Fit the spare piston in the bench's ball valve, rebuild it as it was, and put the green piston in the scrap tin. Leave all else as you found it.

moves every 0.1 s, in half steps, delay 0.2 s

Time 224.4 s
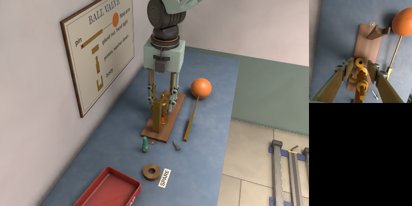C538 R508647436500600500597500475052e563487363

hold
hold
R500500500
R500500500500500500476
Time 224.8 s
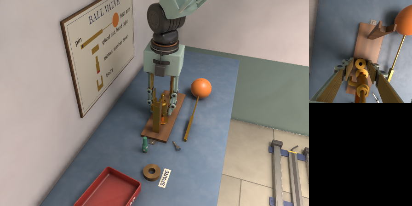C538 R508650436500600500597500475052e562489364

hold
hold
hold
hold
hold
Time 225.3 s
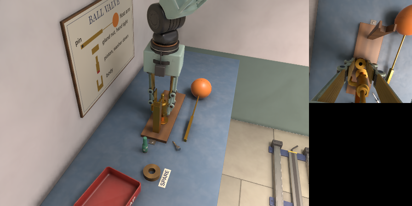C538 R508650436500600500597500475037e562489364

hold
hold
R500488500
R500470500
R500442500500492500500
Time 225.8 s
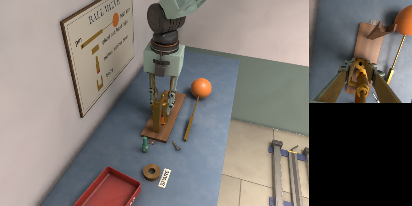C538 R508650436500600500597500475037e562489364

R500420500500486500500
R500400498500480500500
R500390498498478498500
R500388498498474498500
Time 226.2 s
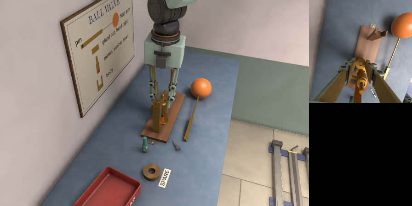C538 R508640436499600501598501480037e564483361

R499388496498474498500
R501388494498472498500
R499388492498470498500
R499390490498476498500
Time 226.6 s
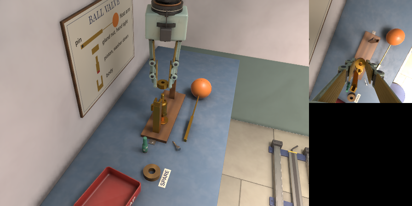C538 R508617435500600500600500498037e569471354

R500392486498482498500
R499404482500484500500
R499422478500482500500
R500452474498480498500
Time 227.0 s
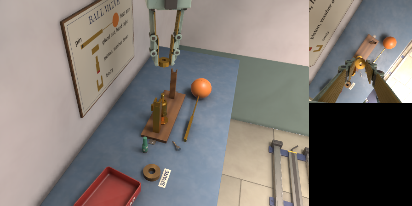C538 R508594433500600500599500515037e573461347

R500482474498480498500
R501526476498478498500
R499562480498476500500
R500592488500474500500
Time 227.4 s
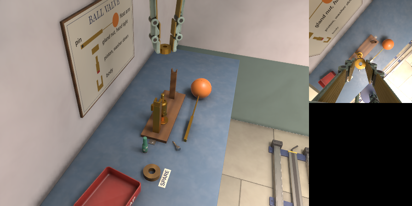C538 R508583428500600500596500529037e575454341

R501604492500472500500
R499608494500474502500
R499602496500478502500
R500588498502482502500
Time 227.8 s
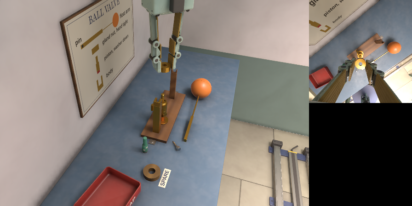C538 R508599425501600499589500546037e572459344

R502568498502488500500
R500546500502494500500
R500528500
R500512500
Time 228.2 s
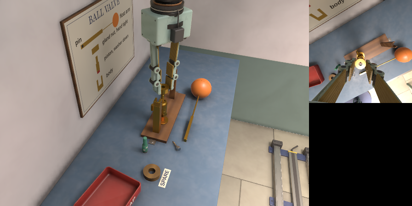C538 R508618425500600500582500557037e568466349

hold
hold
hold
R500506500
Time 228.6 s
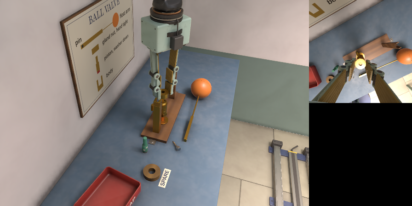C538 R508622425500600500581500558037e567468350

R500514500
R500520500
R502520500
R502522500
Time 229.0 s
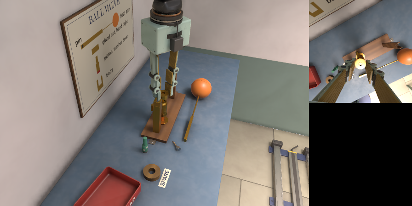C538 R508624425501600500582500558037e567469350

R500522500500500502500
R498520500
R500514500
hold
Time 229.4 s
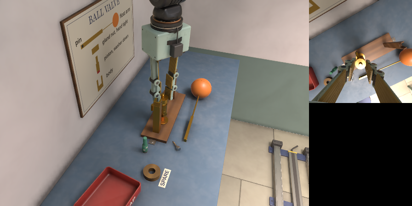C538 R508628425500600500582500558037e566471352

hold
R500504500500532500500
R500504500500566500500
R500504500500584500500
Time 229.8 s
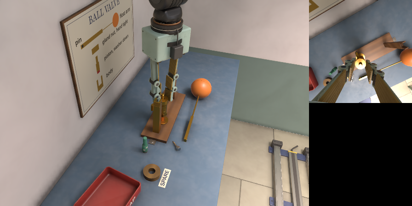C538 R508629425500600500582500557037e566471352

R500504500500586500500
R500504500500586500500
R500504500500584500500
R500504500500584500500
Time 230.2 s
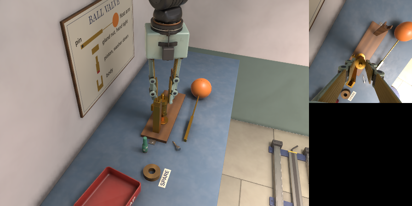C538 R508629425500600500600500502037e566471352

R500504500500586500500
R500504500500586500500
R500504500500586500500
R500502500500584500500
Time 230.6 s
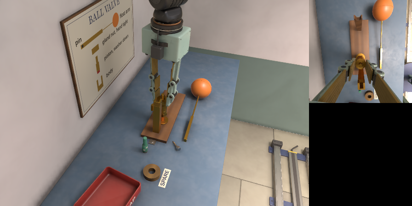C538 R508629425500600500583500445037e566471352

R500502500500584500500
R500502500500568500510
R500502500500536500507
hold
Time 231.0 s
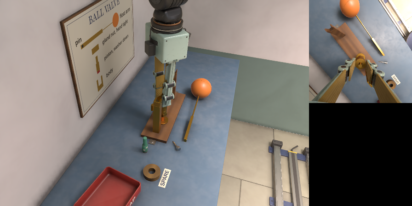C538 R508629425500600500538500408037e566471352

hold
R500498500500480500500
R500498500500448500500
R500500500500424500500
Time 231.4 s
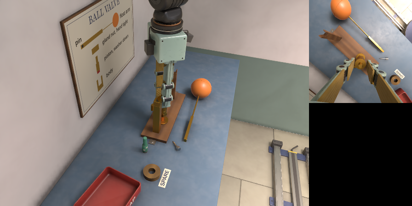C538 R508629425500600500530500405044e566471352

R500500500500416500500
R500500500500416500500
R500500500500416500500
R500500500500416500500
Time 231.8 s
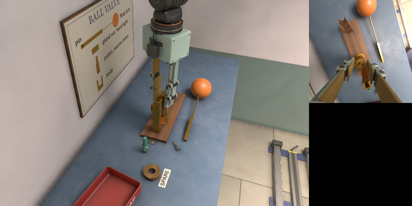C538 R508629425500600500574500433044e566471352

R500500500500416500500
R500500500500416500500
R500500500500416500500
R500502500500416500500
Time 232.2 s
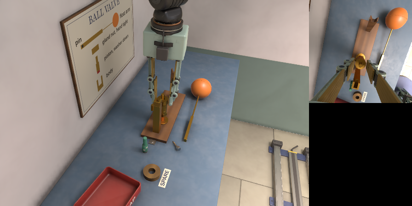C538 R508629425500600500599500487044e566471352

R500500500500416500500
R500500500500422500484
R500500500500450500500
R500500500500480500500
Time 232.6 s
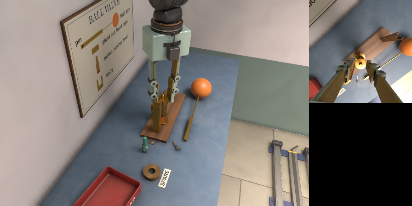C538 R508629425500600500589500545044e566471352

hold
R500500500500506500500
R500500500500536500500
R500500500500566500500
